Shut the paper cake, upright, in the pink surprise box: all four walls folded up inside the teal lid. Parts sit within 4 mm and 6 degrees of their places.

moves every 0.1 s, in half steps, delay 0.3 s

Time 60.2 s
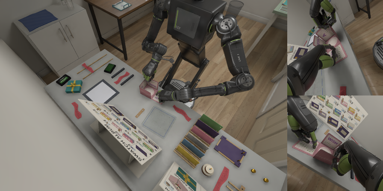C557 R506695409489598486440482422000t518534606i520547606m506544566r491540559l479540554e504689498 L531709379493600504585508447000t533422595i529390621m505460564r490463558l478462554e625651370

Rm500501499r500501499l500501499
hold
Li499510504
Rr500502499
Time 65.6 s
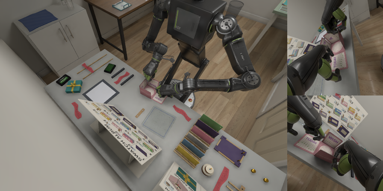C557 R507695410489598486440482422000t517534606i520547605m506545562r490543556l478542551e504690499 L530703385487599505594514468032t516486608i516421609m506456574r490460566l478461560e632649370

hold
Rt497504497
L500496500
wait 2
L499498503500498500500
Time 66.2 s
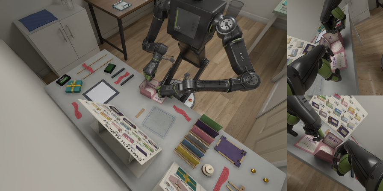C557 R507695410489598486440482422000t517534606i520547605m506545562r490543556l478542551e504690499 L530703385487599504594514468032t516486608i516421609m506456574r490460566l478461560e631649370

hold
L501502502
R498508501 L500518500
R495508497 L501534497500498500500
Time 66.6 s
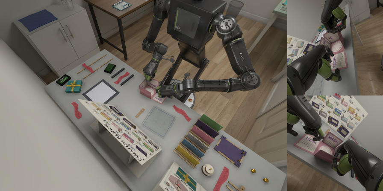C557 R507695410489598486440482422000t517534606i520547605m506545562r490543556l478542551e504690499 L530703385487599504594514469032t516486608i516421609m506456574r490460566l478461560e631649370

L501536497
R498508501 L500528500
L495516506
L492508509
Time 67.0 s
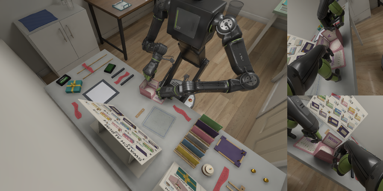C557 R506695409489598486440482422000t517534606i520547605m506545562r490543556l478542551e504690499 L530708385487599504594514470032t516486608i516421609m506456574r490460566l478461560e631650371

L487508511t500500501
L485508511
L488506510
L490506509501500502500e493500498
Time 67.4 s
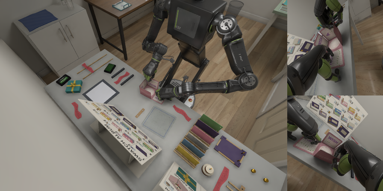C557 R506695410489598486440482422000t517534606i520547605m506545562r490543556l478542551e504690499 L529710385487599504594514470032t515485607i516421609m506456574r490460566l478461560e631652372

L489500512
L491492511
L490482509t502499501
L490474509t503498500
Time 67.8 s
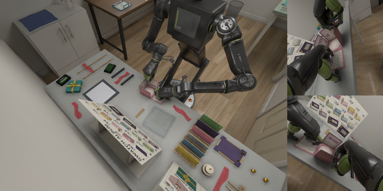C557 R506695409489598486440482422000t516534606i520547606m506545562r490543556l478542551e504690499 L528710386487599503595513470033t514486608i516421609m506456574r490460566l478461560e629652371

L491464511504500511500t503497499
L489458512507500523500
L488456514512500530500t503495498
L487458519513500536500t503495498
